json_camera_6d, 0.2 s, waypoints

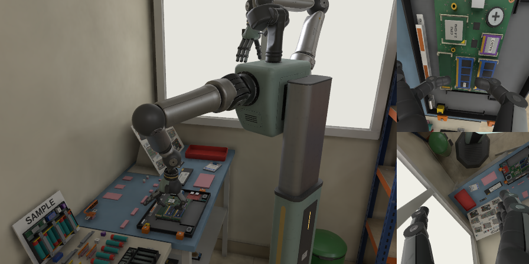R 255 -362 1575, 0 94 33, -70 24 -67, 126, tips 0 -75 145, 23 74 147, 0 74 147, -23 74 147. L -120 321 1369, -6 93 36, 96 16 -23, 39, tips 0 29 129, 23 -102 129, 0 -28 131, -23 -102 130. Base. Camera 790, 0 -94 -34
{"right": {"position": [0.255, -0.362, 1.575], "rotation": [0.710, 0.236, -0.663, -0.704, 0.236, -0.670], "gripper": 0.126, "thumb": [0.000, -0.075, 0.145], "index": [0.023, 0.074, 0.147], "middle": [0.000, 0.074, 0.147], "ring": [-0.023, 0.074, 0.147]}, "left": {"position": [-0.120, 0.321, 1.369], "rotation": [0.269, -0.334, 0.904, 0.961, 0.156, -0.228], "gripper": 0.039, "thumb": [0.000, 0.029, 0.129], "index": [0.023, -0.102, 0.129], "middle": [0.000, -0.028, 0.131], "ring": [-0.023, -0.102, 0.130]}, "base": [0.000, 0.000, 0.000]}

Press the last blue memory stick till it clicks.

{"right": {"position": [0.255, -0.362, 1.575], "rotation": [0.710, 0.235, -0.664, -0.704, 0.235, -0.670], "gripper": 0.126, "thumb": [0.000, -0.075, 0.145], "index": [0.023, 0.074, 0.147], "middle": [0.000, 0.074, 0.147], "ring": [-0.023, 0.074, 0.147]}, "left": {"position": [-0.120, 0.319, 1.369], "rotation": [0.269, -0.334, 0.903, 0.961, 0.156, -0.229], "gripper": 0.039, "thumb": [0.000, 0.029, 0.129], "index": [0.023, -0.102, 0.129], "middle": [0.000, -0.028, 0.131], "ring": [-0.023, -0.102, 0.129]}, "base": [0.000, 0.000, 0.000]}
